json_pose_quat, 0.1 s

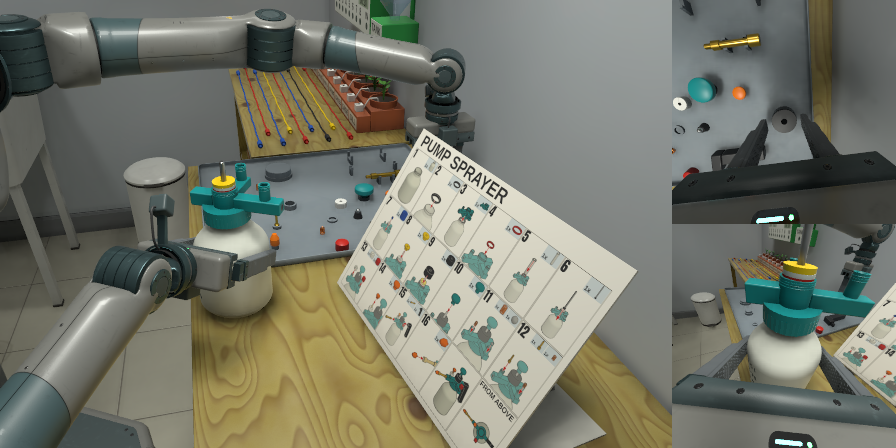R 456 188 93, 1 91 -42, 100 -1 0, 117. L 725 586 39, 0 0 -100, 84 54 0, 61. Base. Camera 836 -485 593, -25 82 -51, 96 29 0
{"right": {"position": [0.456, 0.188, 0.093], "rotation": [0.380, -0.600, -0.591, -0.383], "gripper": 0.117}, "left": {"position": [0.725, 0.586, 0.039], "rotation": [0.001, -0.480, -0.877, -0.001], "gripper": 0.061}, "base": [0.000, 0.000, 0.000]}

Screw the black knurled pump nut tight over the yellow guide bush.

{"right": {"position": [0.456, 0.189, 0.093], "gripper": 0.107}, "left": {"position": [0.724, 0.586, 0.026], "rotation": [0.000, -0.480, -0.877, -0.002]}}
